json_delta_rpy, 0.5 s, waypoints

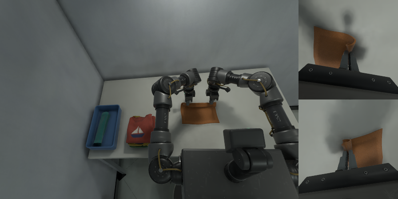R 574 -65 46, -19 0 -98, -98 -1 19, 6. L 572 99 46, -18 0 -98, 98 0 -18, 4. Base. Camera -62 203 1074, 55 14 -83, 5 -99 -14

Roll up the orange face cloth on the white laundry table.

{"right": {"position": {"x": 8.0, "y": -1.0, "z": 6.5}, "rotation": {"roll": 0.4, "pitch": -14.4, "yaw": 0.0}, "grip": 0.06}, "left": {"position": {"x": 8.3, "y": 0.4, "z": 7.6}, "rotation": {"roll": -0.3, "pitch": -14.4, "yaw": 0.1}, "grip": 0.00}}
